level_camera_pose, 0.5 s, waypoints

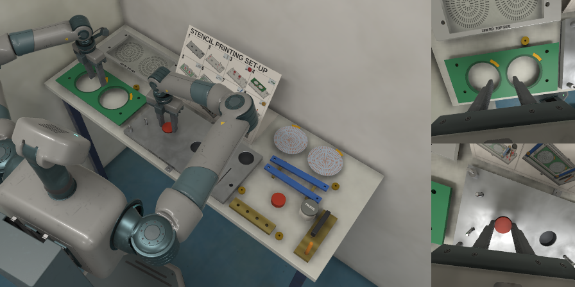R -180 1305 973, 0 100 0, 88 0 -48, 47. L -469 1247 1163, 0 100 0, 78 0 -62, 56. Base. Camera 1339, 0 83 56, 100 0 0
R455826493500600500588500452047 L383812541500600500578500438056 B500500500

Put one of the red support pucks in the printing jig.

R455826494500600500588500453065
